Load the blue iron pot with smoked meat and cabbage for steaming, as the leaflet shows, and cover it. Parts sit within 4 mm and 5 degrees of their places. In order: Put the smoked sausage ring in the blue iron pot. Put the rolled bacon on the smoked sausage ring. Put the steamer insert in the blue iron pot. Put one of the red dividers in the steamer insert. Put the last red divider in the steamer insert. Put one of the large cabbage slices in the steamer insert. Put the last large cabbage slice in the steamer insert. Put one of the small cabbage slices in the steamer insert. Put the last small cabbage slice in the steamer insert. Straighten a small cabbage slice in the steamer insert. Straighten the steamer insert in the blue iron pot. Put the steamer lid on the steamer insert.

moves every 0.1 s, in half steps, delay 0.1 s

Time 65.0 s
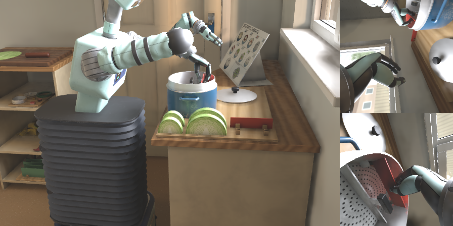C522 R530613616498592461600500495000t513534605i518545605m504544605e503559561 L553587678576564488493526596020t513477604i517444606m503444606e482602753

R496512498
R496510498
R498506499
hold
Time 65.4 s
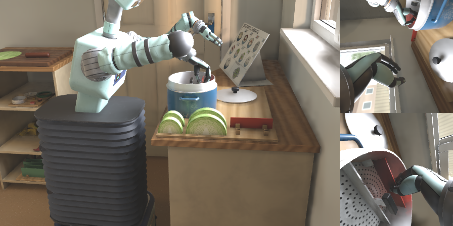C522 R529615616498592461600500495000t513534605i518546605m504544605e503562560 L553587678576564488493526596020t513477604i517444606m503444606e482602753

hold
hold
R497502497
R497508497
R498514499
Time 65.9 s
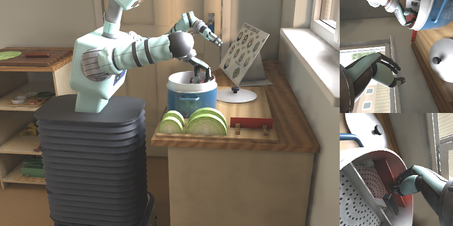C522 R529617616498592461600500495000t513534605i518546605m504544605e503563560 L553587678576564488493526596020t513477604i517444606m503444606e482602753

R498520499
R499520497
R499516497
R498512499
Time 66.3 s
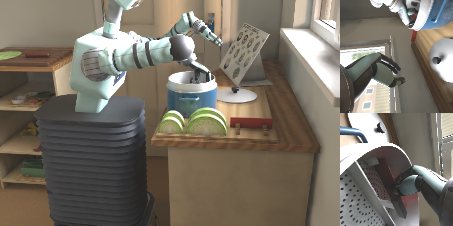C522 R530621616498592461600500495000t513534605i518546605m504544605e504565560 L553587678576564488493526596020t513477604i517444606m503444606e482602753

R496506498
R496500498
hold
hold
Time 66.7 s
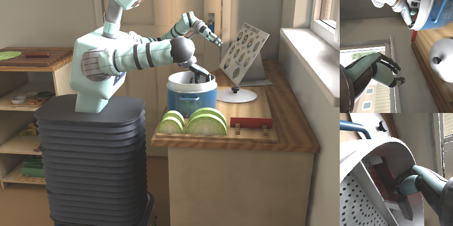C522 R530623616498592461600500495000t513534605i518546605m504544605e504567560 L553587678576564488493526596020t513477604i517444606m503444606e482602753

Rt500505498i500496499m500498499
Rt501500500i500499500m500499500
Rt500499500i500501500m500501500
Rt500499500i500502500m500502500
Rt500498500i500502500m500502500
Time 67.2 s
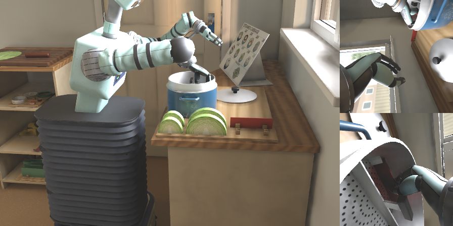C522 R530623616498592461600500495001t514532605i518547605m504546605e504567560 L553587678576564488493526596020t513477604i517444606m503444606e482602753

Rt500497500i500503500m500503500
Rt500495500i500505500m500505500
R498498499t499496500i500503500
hold
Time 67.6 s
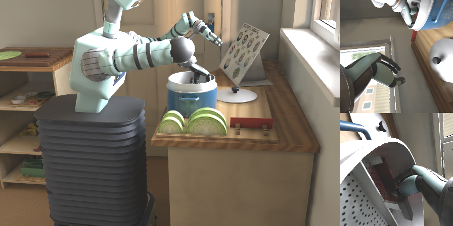C522 R530623616498592461600500495009t513529605i518551605m504550605e504567560 L553587678576564488493526596020t513477604i517444606m503444606e482602753

hold
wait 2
R496490498
R496482498
R498470499e498492495
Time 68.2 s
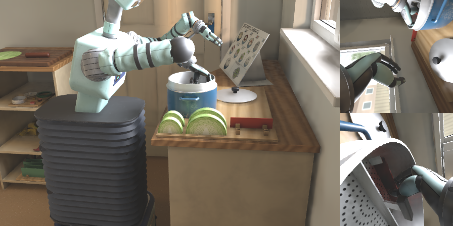C522 R530622616498592461600500495012t513527605i518552605m504551605e504566560 L553587678576564488493526596020t513477604i517444606m503444606e482602753

R498456499e496484494
R497436497e492468494
R496422498
R498430499
